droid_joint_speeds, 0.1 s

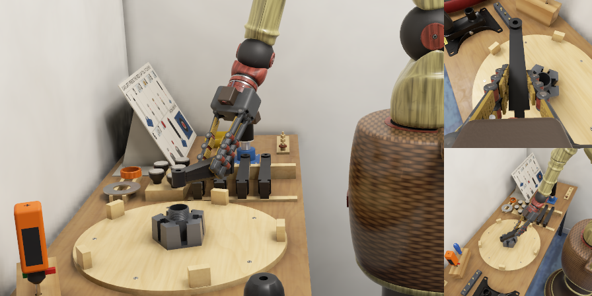R joints -4 7 40 117 -85 -41 23, 465 213 180, 21 67 -71, 95 -30 0, 28. Torso joints 247. Base. Camera 87 1429 582, 27 -92 -28, -96 -27 -4

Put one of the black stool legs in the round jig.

[-0.26, 0.63, -0.51, -0.56, -1.37, -0.45, 0.51, 0.86, 0.000, 0.000, 0.000, 0.00]
